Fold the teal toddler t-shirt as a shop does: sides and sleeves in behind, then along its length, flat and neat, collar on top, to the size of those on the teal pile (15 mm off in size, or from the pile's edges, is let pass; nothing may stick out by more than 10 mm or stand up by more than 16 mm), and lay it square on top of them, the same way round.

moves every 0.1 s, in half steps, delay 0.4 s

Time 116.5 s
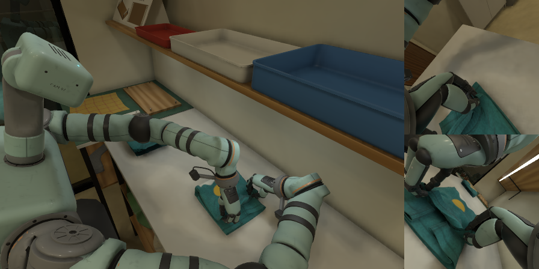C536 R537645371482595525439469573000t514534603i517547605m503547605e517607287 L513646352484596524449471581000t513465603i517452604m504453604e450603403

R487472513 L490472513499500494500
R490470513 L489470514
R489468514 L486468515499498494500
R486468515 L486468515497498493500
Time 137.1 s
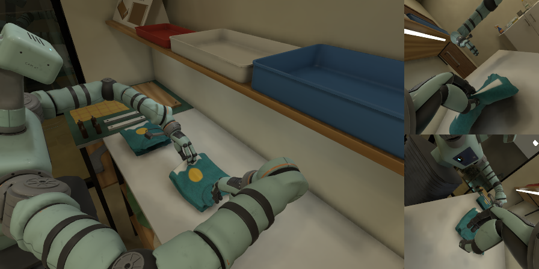C536 R511623344492599511429487569028t513519604i518559605m503560605e477583279 L484638402526589463434544561002t513465603i518452604m503451604e397598475

R474496531 L462490524503504502500
R473496533500502500500 L465488523504504500500
R472496534500502500500 L466486524504502500500
R471496536500504500500 L468488525503502502500
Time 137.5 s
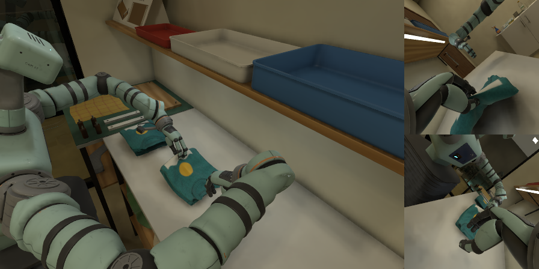C536 R507623350492599511430487571028t513519604i518559605m503560605e477583279 L475636408524591465435542563002t513465603i518452604m503451604e390596481

R471496536 L469488523503504502500
R472496534500502500500 L472486523504506500500
R472496534502504501500 L474486524504504500500
R470496533 L475486522503504502500
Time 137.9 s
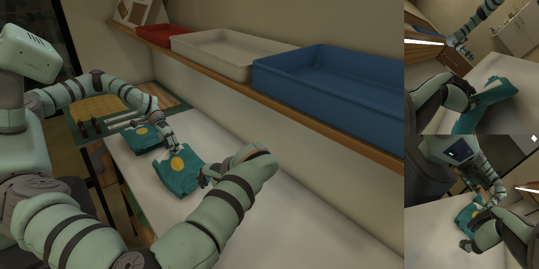C536 R502623356492599511432486572028t513519604i518559605m503560605e477583280 L469635412523592467436540566002t513465603i518452604m503451604e385595484

R471496532500502500500 L476488520503504502500
R473496533500502500500 L478488520504504500500e484494507
R476496532500502500500 L480488518504504500500e485494505
R478496529500502500500 L482486517503506502500e488498504
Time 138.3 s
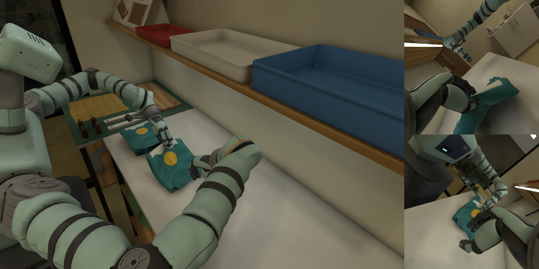C536 R495623365492599511434486574028t513519604i518559605m503560605e479584282 L462632418522593470438537569002t513465603i518452604m503451604e378594487

R477496526 L483486516502504501500
R478496524502502501500 L485490512503504499500
R482496522 L488490512
R485496517500502500500 L489492510502502501500
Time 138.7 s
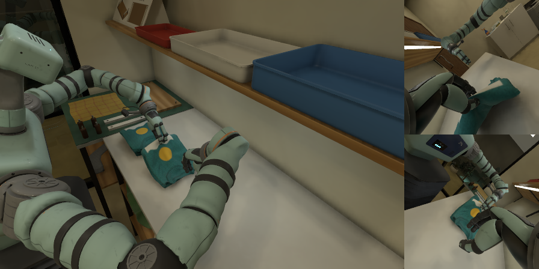C536 R490623372492599511435487575028t513519604i518559605m503560605e481585286 L458630423520594472440534572002t513465603i518452604m503451604e373592489

R490496508
L497496501
hold
R498498499
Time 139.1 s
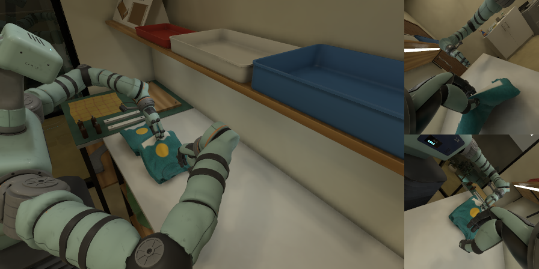C536 R486623377492599511436486576028t513519604i518559605m503560605e483586288 L456628426519594473441533574002t513465603i518452604m503451604e371592490

hold
hold
hold
R498498499 L498498499
hold
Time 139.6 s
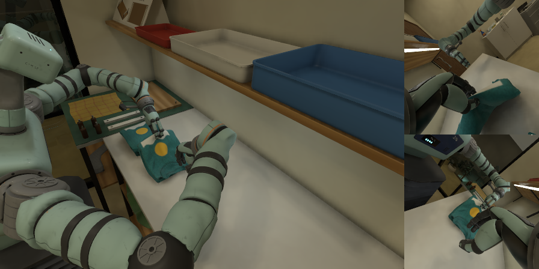C536 R486623378492599511436486576028t513519604i518559605m503560605e483587288 L455628426518595473441532574002t513465603i518452604m503451604e371592490

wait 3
R498496503 L495494504
R498496508 L493490507502500501500
R497498512 L491486511503502502500
R496498514500502500500 L487484513503502502500
R496496514 L486484515503500502500
R497496517501502498500 L485484517503500502500
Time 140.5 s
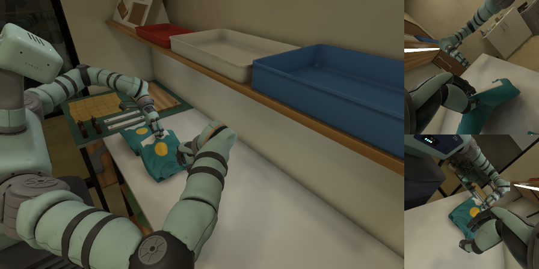C536 R486623379492599511436486576028t513519604i518559605m503560605e483587289 L455628427518595474441532574002t513465603i518452604m503451604e370592490

R496496521501502498500 L483484520503502502500
R495496523500502500500 L482484522505502503500
R495496523500502500500 L482486522
R494498525500502500500e510502525 L481488523
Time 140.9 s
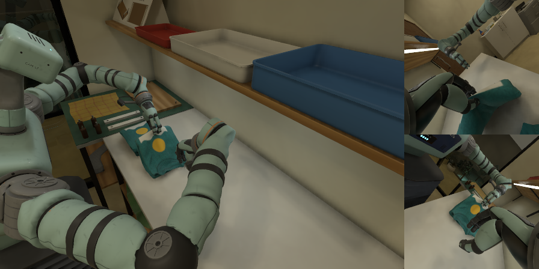C536 R485623382492599511437486577028t513519604i518559605m503560605e484588291 L452625430516596476441529576002t513466603i518452604m503451604e367589491

R493498526500502500500e509498527 L480492525502500501500
R492496528500502500500e509502527 L478494529
R491496530e510506530 L477496530
R490498531500504500500e512514531 L477498530
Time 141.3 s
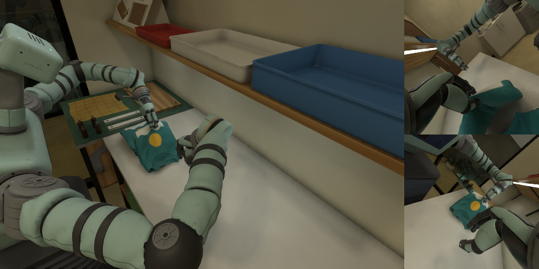C536 R485623387492599511438486578028t513519604i518559605m503560605e486588296 L449622436515596478441527577002t513466603i518452604m503451604e363588492

R492496532e511510532 L476496532
R491496534 L476498532498500499500
R488496535501502498500 L476496532
R488498535500504500500 L473498533
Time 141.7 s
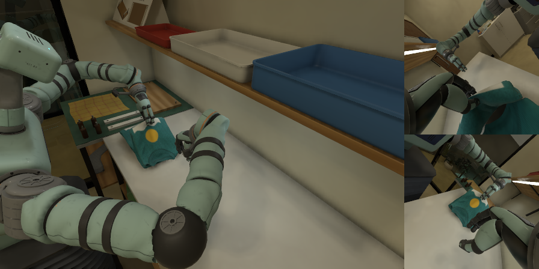C536 R483623393492599511439486578028t513519604i518559605m503560605e488588300 L445622441515597479441526577002t513466603i518452604m503451604e358587492

R488498535 L474496531
R489498538502502501500 L477498530498500499500e479496499
R488496539503502499500 L478502531
R486496538501502498500 L478504531497500498500
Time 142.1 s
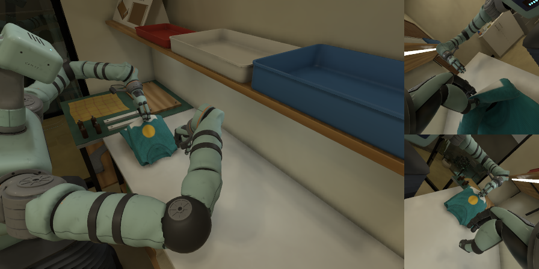C536 R482623401492599511441487580028t513519604i518559605m503560605e490590307 L439622449515596478442527577002t513466603i518452604m503451604e351588493

R484498537500504500500 L478510529497502498500
R484498537 L477516526495500497500
R487498537 L481518523495500497500
R487498537500502500500 L482518522495500497500e486524501
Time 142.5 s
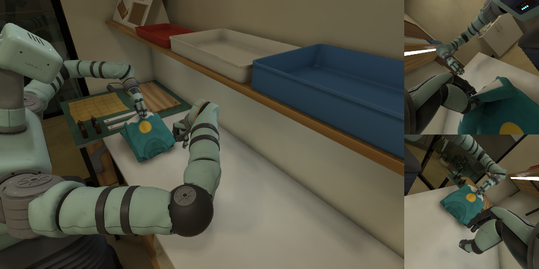C536 R479623410492599511442486580028t513519604i518559605m503560605e491591314 L435622456516596477442528576002t513466603i518452604m503451604e344587493

R485498535 L483518520493500496500e486530501
R483498534501502498500 L484518518494500494500e486536501
R485498533 L486518515496500495500e490544501
R487496532502502501500 L487518513495500497500e497544501
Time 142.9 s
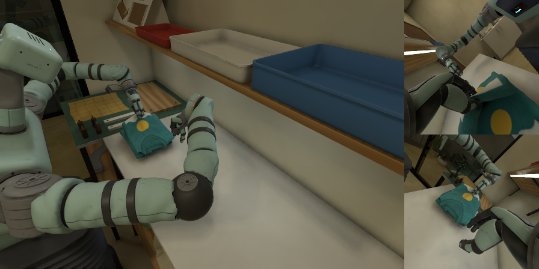C536 R476623418492599511444486581028t513519604i518559605m503560605e491591323 L430627462518594473443533575002t513466603i518452604m503451604e339589492

R487496529502502501500 L490516513495500497500e494540499
R486496527 L492516509495500497500e497540498
R488498523501502498500 L491516506495500497500e497536498
R490498520 L491514506495500497500e499534497
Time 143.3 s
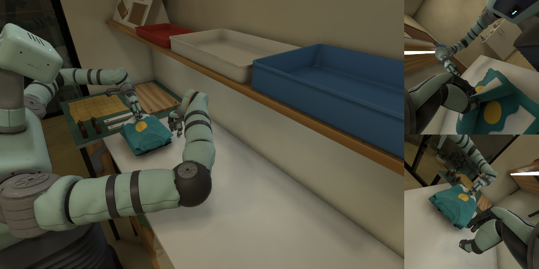C536 R473623427492599511445486582028t513519604i518559605m503560605e491591332 L427632466522592468444539573002t513466603i518452604m503451604e334598492

R491498518 L494512506495500497500e499530497
R493496515 L493508503e501524498
L496504500498500499500e503516499
R498496499
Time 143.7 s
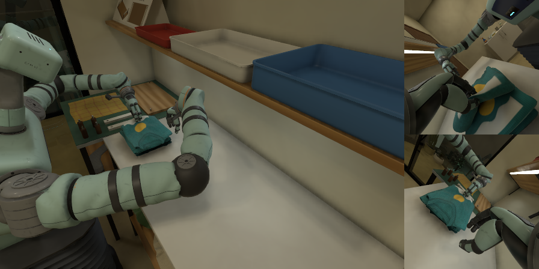C536 R470623433492599511446486583028t513519604i518559605m503560605e490591338 L425636468525590464445543572002t513466603i518452604m503451604e332605491

L499496497
hold
hold
hold
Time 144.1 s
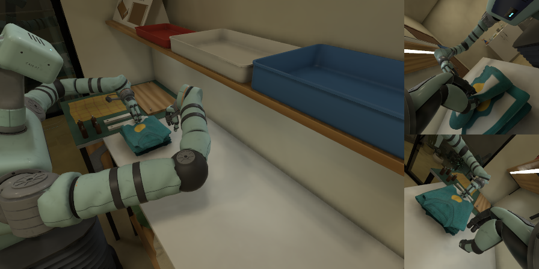C536 R470623436492599511446486583028t513519604i518559605m503560605e489591340 L425637469526589463446545571002t513466603i518452604m503451604e331607491

L499496497
R499496494 L500496496
hold
hold
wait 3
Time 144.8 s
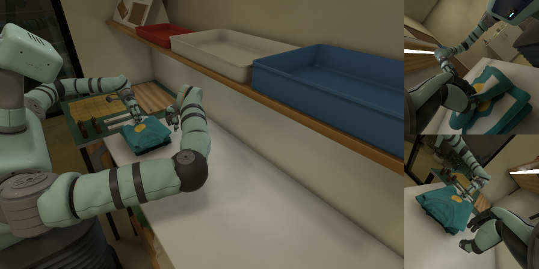C536 R470623435492599512446486583028t513519604i518559605m503560605e489591340 L425637469526589463446545571002t513466603i518452604m503451604e332607491

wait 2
L498498499
L496498502498500499500
L495500504498498499500
L492502505498498499500e499518497
L491502506498498499500e498522496
L491504506498498499500e498522496
L494504506498498499500e499520497
L494504506497498501500e499514497
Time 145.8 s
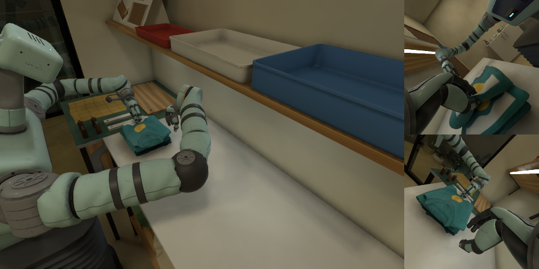C536 R470623435492599512446486583028t513519604i518559605m503560605e489591340 L424638470526589462446546570002t513466603i518452604m503451604e331609491

L492506505497498501500e499512497
L493506503498498499500e502516497
R499498497 L494506501498498499500e502520497
L496504502e504518498
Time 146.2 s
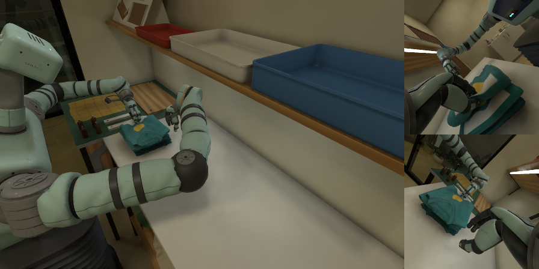C536 R470623435492599512446486583028t513519604i518559605m503560605e489591340 L423639472528588461445548568002t513466603i518452604m503451604e329612490

L497504501497498501500e504518498
L497502501e505518496
hold
hold
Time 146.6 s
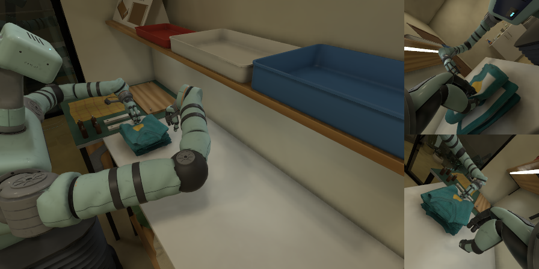C536 R470623435492599512446486583028t513519604i518559605m503560605e489591340 L422641473528587460444549567002t513466603i518452604m503451604e328614489

hold
L499498497
hold
hold
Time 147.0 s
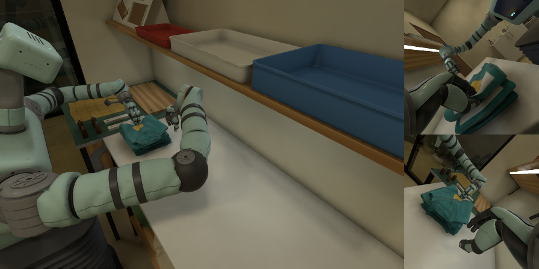C536 R470623435492599512446486583028t513519604i518559605m503560605e489591340 L422642474529586459443550566002t513466603i518452604m503451604e328617488

Lt500495499i499504499m500501500
L499494497t500502501i500499500m500499501e507514500
L499490497502500501500t500508501i500495501m500497501e507514500
L499486497503500502500t500507501i500496501m500498501e507508500
L498484499t500510501i500493501m500495501e507504500
L496488500503500502500t500504500i500498500m500498500e507506500
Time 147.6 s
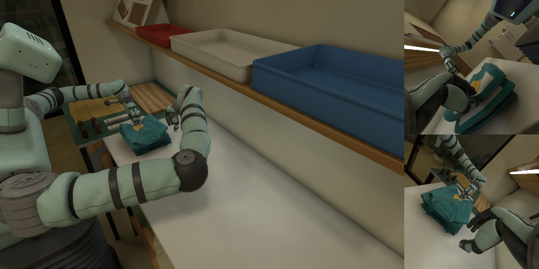C536 R470623435492599512446486583028t513519604i518559605m503560605e489591340 L421642473528587459443550566003t513466603i518452605m503450604e328618488

L497492501503500502500t500505500i500495500m500495500e507508500
L497492501503500502500t500501500i500499500m500499500e510508499
L497490501503500502500t500505500i500495500m500495500e506508499
L496492500503500502500t500502500i500499500m500498500e507508500
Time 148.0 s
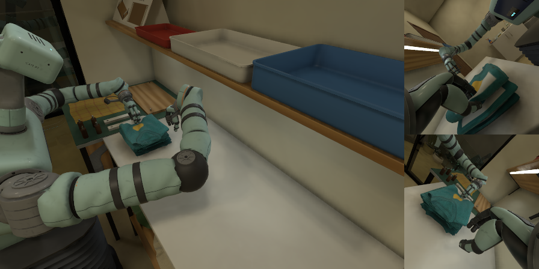C536 R470623435492599512446486583028t513519604i518559605m503560605e489591340 L421640474528587460443548566014t513474604i518447606m503448605e328618488

L497492501503500502500t500506500i500495500m500494500e509504501
L497490501503500502500t500501500i500499500m500499500
L496490500503500502500t500506500i500494500m500494500
L496490500503500502500t500501500i500498500m500499500
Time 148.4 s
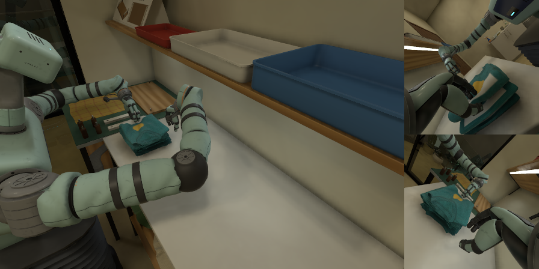C536 R470623435492599512446486583028t513519604i518559605m503560605e489591340 L421639474526589462442546567022t513478604i518443606m503444606e329619488

L497490501503500502500t500506500i500494500m500494500
L497490501505500503500t500501500i500499500m500499500
L496486502504494505500t500507500i500494500m500494500
L497480501502488508500t500501500i500499500m500499500
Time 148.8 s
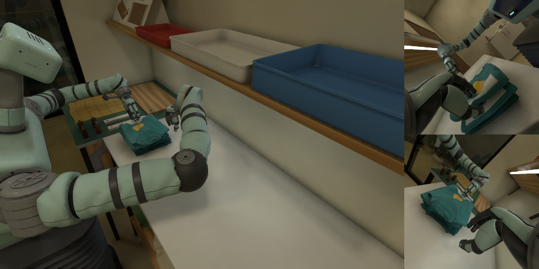C536 R470623435492599512446486583028t513519604i518559605m503560605e489591340 L420638475525590464441543568030t513482604i518440606m503439606e329618488

L496476500501484510500t500506500i500494500m500494500
L496476500502484508500t500501500i500499500m500499500
L497478498502482508500t500507500i500494500m500494500
L499478497501482510500t500502500i500499500m500499500
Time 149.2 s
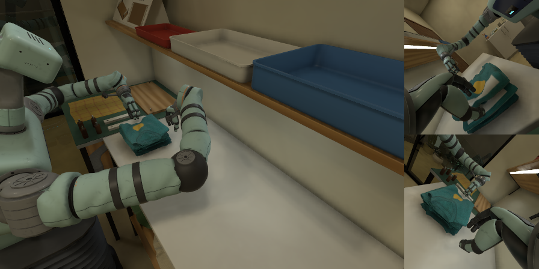C536 R470623435492599512446486583028t513519604i518559605m503560605e489591340 L420636476522592468438539568041t512487604i518434606m503434606e328614489

L499478497501480510500t500507500i500494500m500494500
L498480499502480508500t500502500i500498500m500498500
L498482496504478509500t500507500i500493500m500493500
L500482496504476509500t500502500i500498500m501498500
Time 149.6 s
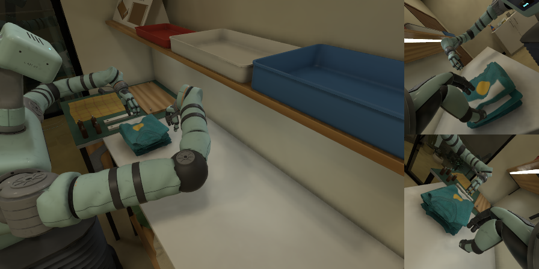C536 R470623435492599512446486583028t513519604i518559605m503560605e489591340 L419631477520594472426533559050t512492604i518430606m503429606e324608489

L500482496504476509500t500506500i500494500m501494500
L501480494503476511500t500503500i500497500m500497500
L501482494503474511500t500506500i500494500m500494500
L501482494504472509500t500503500i500497499m500497499
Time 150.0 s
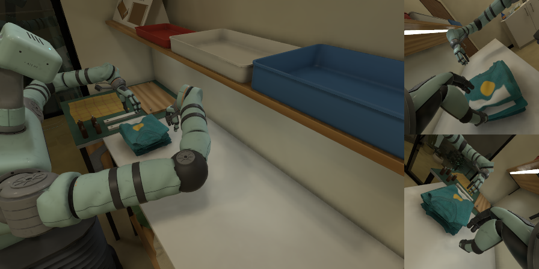C536 R470623435492599512446486583028t513519604i518559605m503560605e489591340 L419628477517596476415526547060t512497605i518424606m503424606e321600489

L502482492504472509500t501505500i500495500m500495500
L502484492504472509500m500497500
L502486492502472508500t500505499i500496499m500495500
L500488493502472508500t500502500
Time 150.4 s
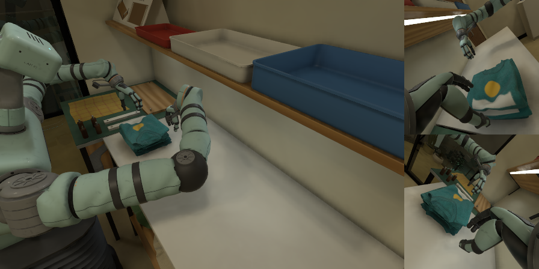C536 R470623435492599512446486583028t513519604i518559605m503560605e489591340 L420625476513597481406518530071t512502605i518419606m503419606e320590488

L501490494505472508500t500504499i500496499m500495500
L501492494506474506500
L501492494504474505500
L501494494503474507500
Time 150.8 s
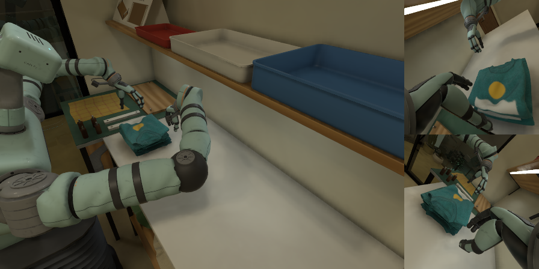C536 R470623435492599512446486583028t513519604i518559605m503560605e489591340 L420622475510598485401512511079t513507604i518415605m504415606e320585487

L501494494503476507500
L501494494504476505500
L501494494504476505500
L501494494504476505500
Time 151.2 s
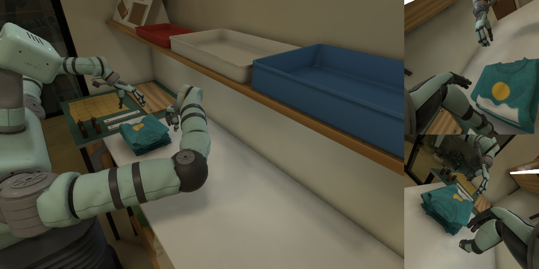C536 R470623435492599512446486583028t513519604i518559605m503560605e489591340 L421621475507599490401506488081t513510603i518411604m504411606e322584487

L501494494504476505500
L501496494504476505500
L501496494504476505500
L501496494504478505500
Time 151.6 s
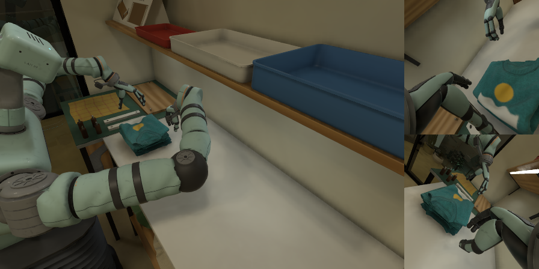C536 R470623435492599512446486583028t513519604i518559605m503560605e489591340 L421621474504600494405502470081t513510603i518411604m504410606e326585489

L501496494505478503500
L501496494505478503500
L500496496503486502500
hold
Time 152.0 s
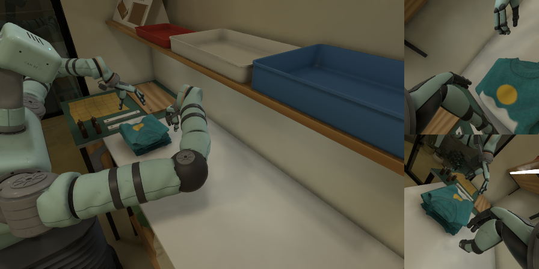C536 R470623435492599512446486583028t513519604i518559605m503560605e489591340 L422620473501600497412500453081t513510603i518411604m504410606e332587491

hold
hold
hold
L501504498
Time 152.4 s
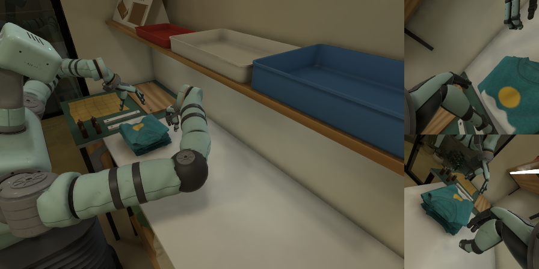C536 R470623435492599512446486583028t513519604i518559605m503560605e489591340 L422620473500600500418500443081t513510603i518411604m504410606e336587492

L506510499500498500500
L507516500
L507520500500498500500
L507524500500498500500
L509524501500496500500
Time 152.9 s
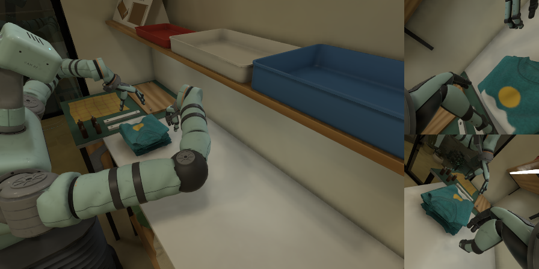C536 R470623435492599512446486583028t513519604i518559605m503560605e489591340 L422621473500600500418500443081t513510603i518411604m504410606e336587492

L509526501
L507526500
L504524498
L501524498
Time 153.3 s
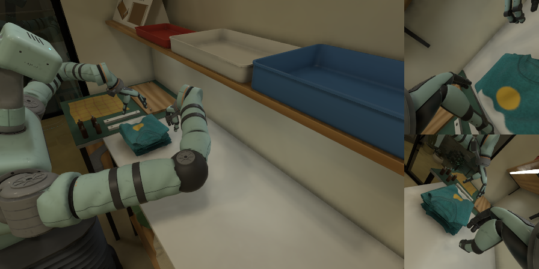C536 R470623435492599512446486583028t513519604i518559605m503560605e489591340 L425627473500600499419499441081t513510603i518411604m504410606e339591493

L501522498
L501520498501498498500
L498518499
L498516499
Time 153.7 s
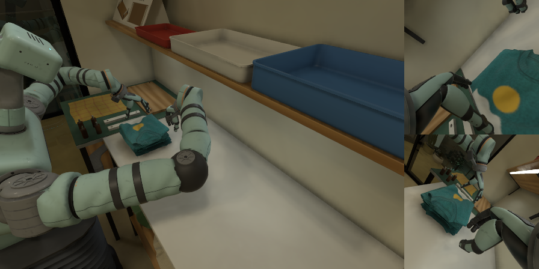C536 R470623435492599512446486583028t513519604i518559605m503560605e489591340 L426633474500600499420499440081t513510603i518411604m504410606e340595493

L499512497
L499510497
L498508499
L498506499
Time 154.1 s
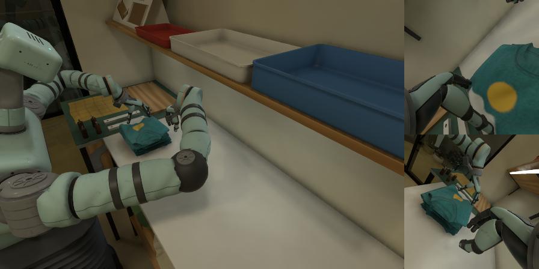C536 R470623435492599512446486583028t513519604i518559605m503560605e489591340 L426638474500600500420500440081t513510603i518411604m504410606e340598493

hold
Lm500501500
Li499501500
hold
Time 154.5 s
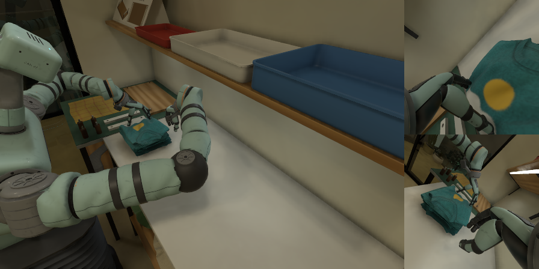C536 R470623435492599512446486583028t513519604i518559605m503560605e489591340 L426640474500600500420500440081t513511603i518411604m504410605e340599493

Lm499502500
L498494499
L498488499
L497480498t500498500
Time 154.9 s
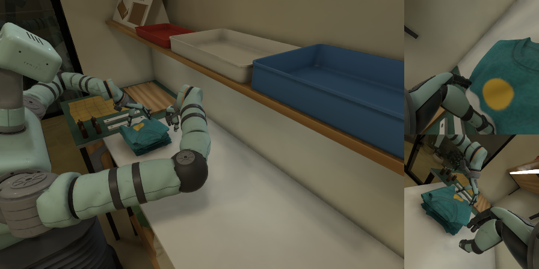C536 R470623435492599512446486583028t513519604i518559605m503560605e489591340 L426641474501600500420500440081t513511603i518411604m504410605e340599493

L498474496
L498472496t500499500m500499500
L496472495t500501500
L494474491
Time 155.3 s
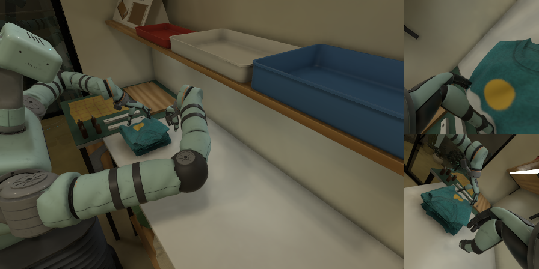C536 R470623435492599512446486583028t513519604i518559605m503560605e489591340 L426639474500600500420500440081t513510603i517411604m503411605e340598493

L490476489i501500500
L487478487
L485482486
L485486486
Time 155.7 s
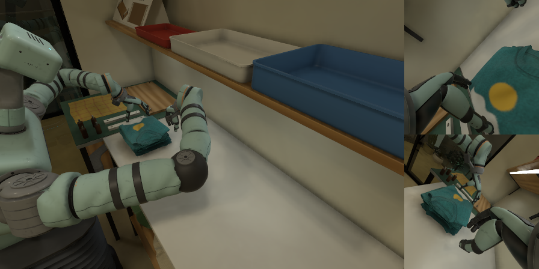C536 R470623435492599512446486583028t513519604i518559605m503560605e489591340 L425634473500600500420500439081t513510603i517411604m503410605e339595493

L486490489
L491492492
hold
hold
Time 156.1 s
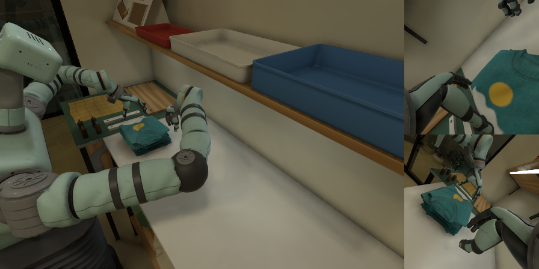C536 R470623435492599512446486583028t513519604i518559605m503560605e489591340 L423630471500600500420500439081t513510603i518411604m503410605e338592492

hold
L499502497500498500500
L498506496500496500500
L495508497502494501500
L495510497502492501500
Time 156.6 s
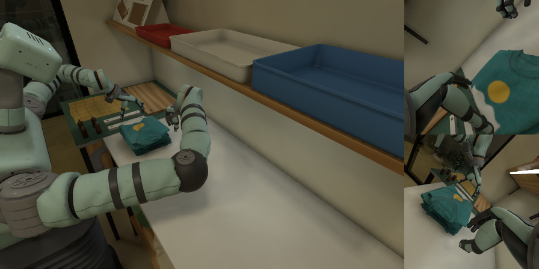C536 R470623435492599512446486583028t513519604i518559605m503560605e489591340 L422630470500600500420500440081t513510603i518411604m503410605e337591492

L495514497500492500500
L496516495500492500500
L496516495
L498516496500498500500
